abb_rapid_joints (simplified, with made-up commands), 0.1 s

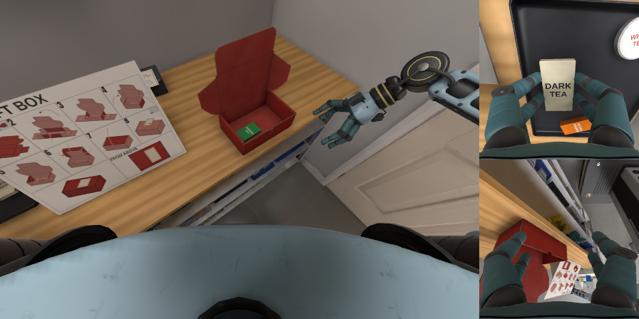R joints 91 80 -96 106 -58 72 19, 431 -267 959, 0 57 -82, -100 0 0, 96, tips 19 -56 131, 19 56 131, -19 56 131, -19 -56 131. L joints 88 92 -106 48 -78 77 80, 280 742 875, 0 0 -100, -57 82 0, 42, tips 19 27 130, 19 -31 131, -19 -30 131, -19 29 131. Torso joints 678. Base. Head 0 63. Camera 116 1 1358, 46 0 -89, -1 -100 0
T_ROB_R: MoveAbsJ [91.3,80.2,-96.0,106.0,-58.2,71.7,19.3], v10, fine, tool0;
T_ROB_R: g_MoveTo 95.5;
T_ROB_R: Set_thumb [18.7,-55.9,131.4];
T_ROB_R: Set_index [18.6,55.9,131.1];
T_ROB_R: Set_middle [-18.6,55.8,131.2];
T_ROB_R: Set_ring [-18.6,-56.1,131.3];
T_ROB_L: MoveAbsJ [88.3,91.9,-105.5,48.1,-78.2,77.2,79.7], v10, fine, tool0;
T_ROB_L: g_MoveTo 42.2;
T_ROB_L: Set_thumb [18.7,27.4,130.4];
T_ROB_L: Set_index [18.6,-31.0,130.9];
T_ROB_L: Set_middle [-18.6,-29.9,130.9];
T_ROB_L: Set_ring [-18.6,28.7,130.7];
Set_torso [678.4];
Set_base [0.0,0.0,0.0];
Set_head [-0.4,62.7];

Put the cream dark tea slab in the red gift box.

T_ROB_R: g_MoveTo 95.7;
T_ROB_R: Set_thumb [18.7,-55.5,131.3];
T_ROB_R: Set_index [18.6,56.2,131.4];
T_ROB_R: Set_middle [-18.6,55.5,131.5];
T_ROB_R: Set_ring [-18.6,-56.0,131.3];
T_ROB_L: MoveAbsJ [91.4,93.5,-99.8,49.8,-84.6,83.5,80.8], v300, fine, tool0;
T_ROB_L: g_MoveTo 27.2;
T_ROB_L: Set_thumb [18.7,19.3,128.6];
T_ROB_L: Set_index [18.6,-15.3,127.4];
T_ROB_L: Set_middle [-18.6,-13.8,127.2];
T_ROB_L: Set_ring [-18.6,14.4,127.2];
Set_head [-0.3,62.6];
